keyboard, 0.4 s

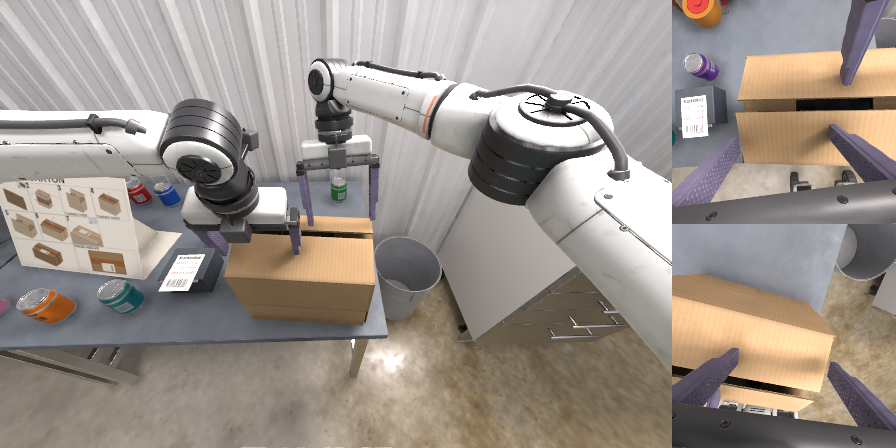R 13 350 366, 8 96 -26, 100 -7 7, 128. L -148 349 275, -9 96 27, 99 7 7, 128. Base. Head 0 46. Camera 1366, 0 72 70, 100 0 0

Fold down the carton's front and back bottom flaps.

R> a7 r48 w43 i10 e4 j1 L> d7 r47 s46 k3 e4 l1
